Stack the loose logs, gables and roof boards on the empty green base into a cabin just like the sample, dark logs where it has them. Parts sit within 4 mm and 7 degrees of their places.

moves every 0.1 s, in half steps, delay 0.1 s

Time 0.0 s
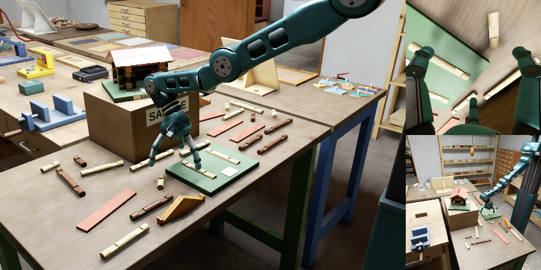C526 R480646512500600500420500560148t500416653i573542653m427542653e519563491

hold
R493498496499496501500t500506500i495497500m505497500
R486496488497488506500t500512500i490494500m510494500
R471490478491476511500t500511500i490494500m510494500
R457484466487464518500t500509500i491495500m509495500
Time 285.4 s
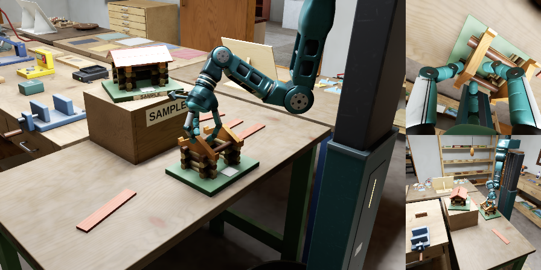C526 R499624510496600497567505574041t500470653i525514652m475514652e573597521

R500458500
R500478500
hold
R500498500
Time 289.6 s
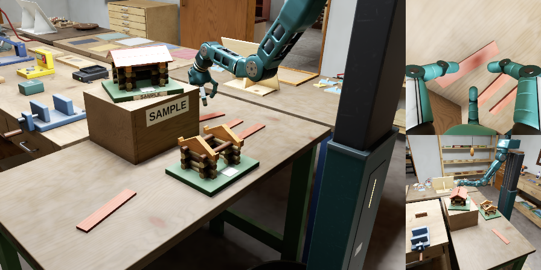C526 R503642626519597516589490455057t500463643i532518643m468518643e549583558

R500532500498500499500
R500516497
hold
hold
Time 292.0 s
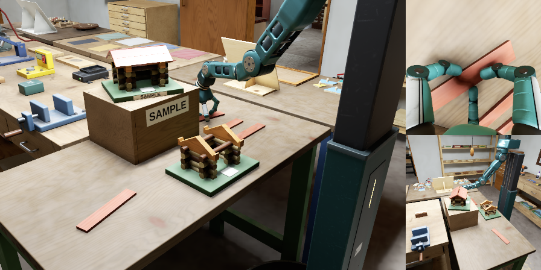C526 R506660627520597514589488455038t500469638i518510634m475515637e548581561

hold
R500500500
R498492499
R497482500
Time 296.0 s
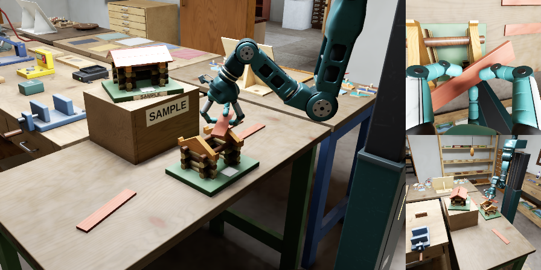C526 R520619523506597524596488526037t500470638i517510634m474515638e586597508

Rm507493496 B481501496
Rm507493496
Rm507493496
Rm507493496
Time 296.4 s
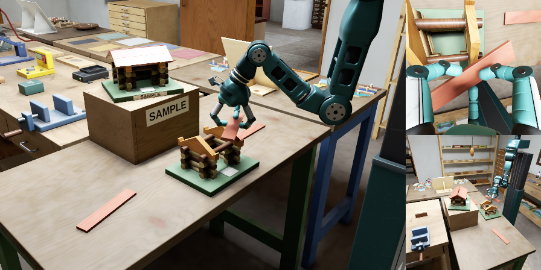C526 R525619520506597524596488524037t500470638i517510634m474515638e594597501

Rm507493496
Rm507493496
Rm507493496
Rm507493496
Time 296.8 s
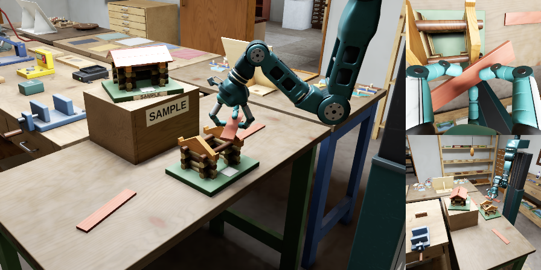C526 R525619519506597524596488525037t500470638i517510634m474515638e593597501

Rm507493496
Rm507493496
Rm507493496 B500500500
R501490498500500503500m507493496
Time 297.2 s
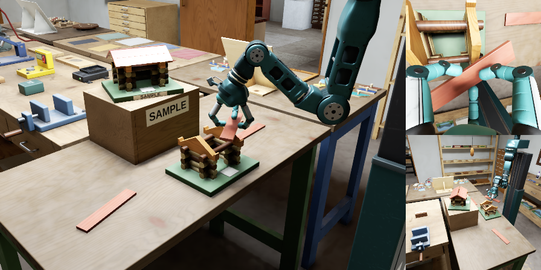C526 R525619520506597524596488525037t500470638i517510634m474515638e593597501

R501478498502500507500m507493496
R497460500504496514500m507493496
R494442501506490521500m507493496
R479430504512472523500m507493496
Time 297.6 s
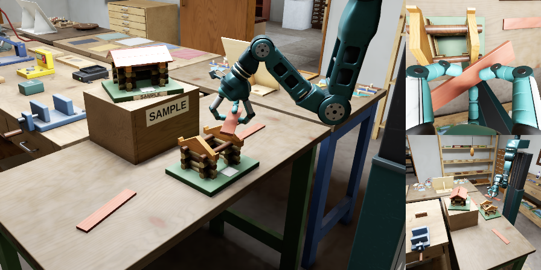C526 R524613519498596526596495527037t500470638i517510634m474515638e594597501

R458426507521448525500m507493496
R440438510529432521500m507493495
R431458511537426515500m507493495
R430476510544426510500m507493496
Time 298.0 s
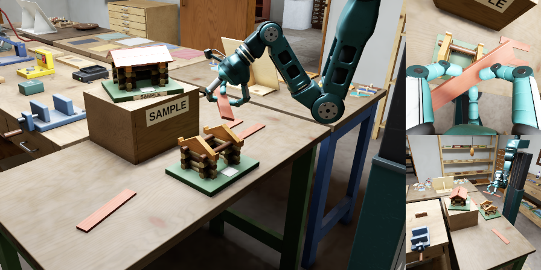C526 R514598521469588536578502563037t500469638i517510634m474515638e590597502

R431486511549426506500m507493496
R436494509554430500500m507493496
R438498509559434497500m507493496
R442500507562438494500m507493496
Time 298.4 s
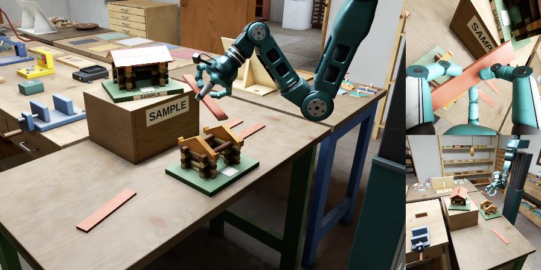C526 R498596524446572543535472589037t500469638i517510634m474515638e583595504

R445502507564442491500m507493496
R449502505568446486500m507493496
R455502505569450482500m507493496
R462500502572454479500m507493496
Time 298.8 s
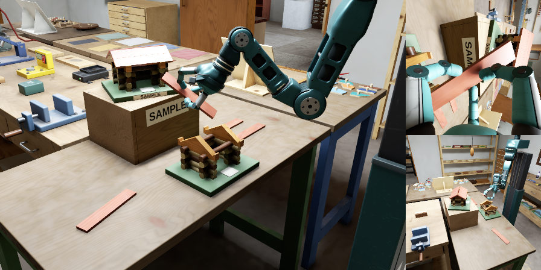C526 R486596526431554549495430571037t500469638i517510634m474515638e577594504

R469500503573458474500m507493496
R476500501572462471500m507493496
R483500499571464467500m507493496
R490500497572466463500m507493496
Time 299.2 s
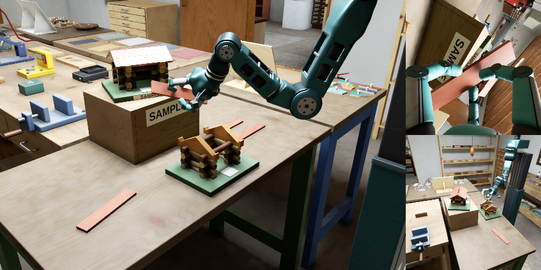C526 R480596526425541552463409519037t500469638i517510634m474515638e572592500

R495500496570468459500m507493496
R502500494569470456500m507493496
R508498494569470453500m507493496
R515498494566470451500m507493496
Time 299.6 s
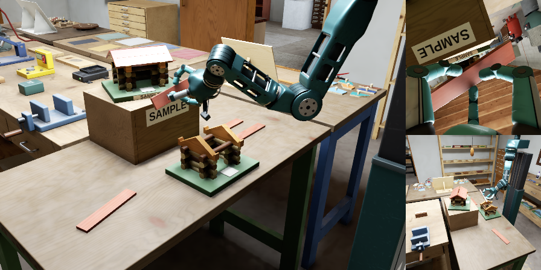C526 R479596525424537553439430462037t500469638i517510634m474515638e570592496

R521500494563470448500m507493496
R526500490561470447500m507493496
R530498488561470444500m507493496
R534498489558468442500m507493496
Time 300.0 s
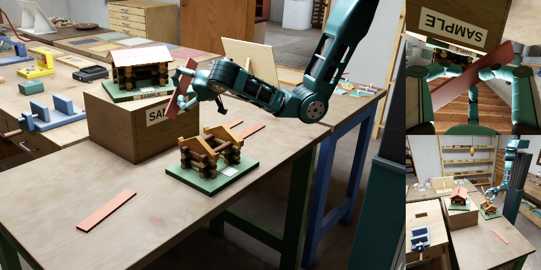C526 R484595523427541554435484425037t500469638i517510634m474515638e574593494

R539500490557466440500m507493496
R543500489554466441500m507493496
R546498488549464440500m507493496
R546500488548462438500m507493496
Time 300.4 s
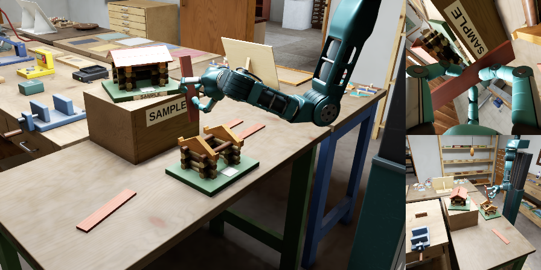C526 R494595520435552555468547418037t500469638i517510634m474515638e585596495

R549502488546460437500m507493496
R553506486542458436500m507493496
R553512486539458434500m507493496
R553522486536456434500m507493496
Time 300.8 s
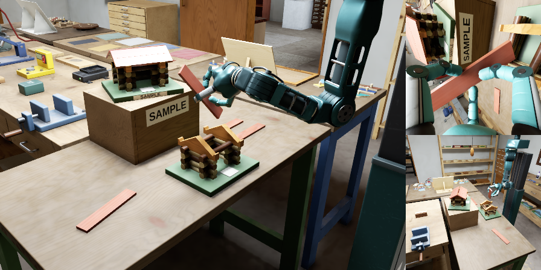C526 R504597518444562555516573433037t500469638i517510634m474515638e594597498

R553532486533454434500m507493496
R551550488527452432500m507493496
R547570490521454430500m507493496
R536580491515462437500m507493496
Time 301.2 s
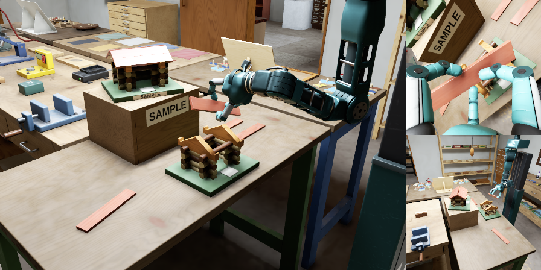C526 R515606515460574554570562465037t500469638i517510634m474515638e606597503

R522582492505474450500m507493496
R510568498499488463500m507493496
R503548500498496477500m507493496
R500526500498498490500m507493496
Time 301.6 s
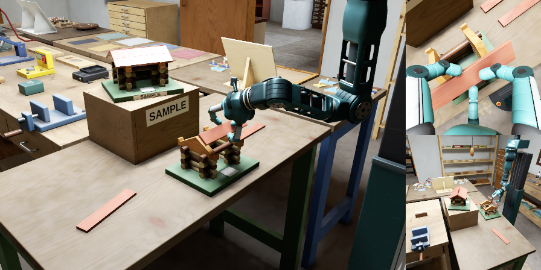C526 R520622514479583552591535481037t500469638i517510634m474515638e609597503

Rm507493496
R503500500498500499500m507493496
Rm507493496
Rm507493496
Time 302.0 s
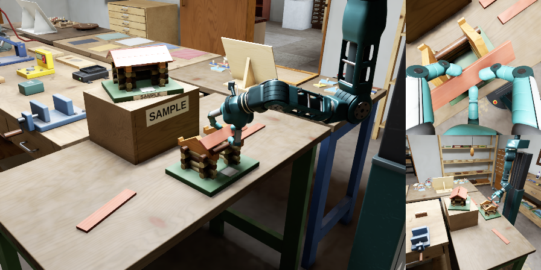C526 R520624513481584551593532481037t500469638i517510634m474515638e608597503

R501506498m507493496
R503514497497502500500m507493496
R504518498m507493496
R503518500498502499500m507493496
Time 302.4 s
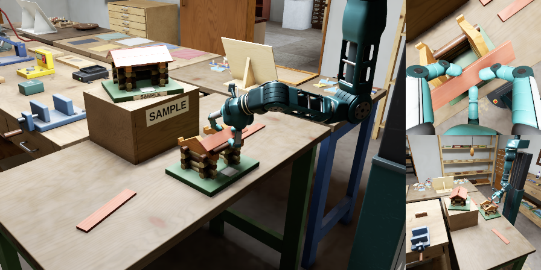C526 R521626513481585550592532480037t500469638i517510634m474515638e608597503

R500516500m507493496
R495514503m507493496
R496514505m507493496
R497510503m507493496
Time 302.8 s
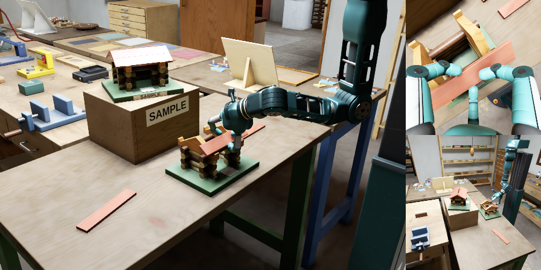C526 R520630514482585550593532479037t500469638i517510634m474515638e608597503

R500506500m507493496
R501504498m507493496
Rm507493496
Rm507493496
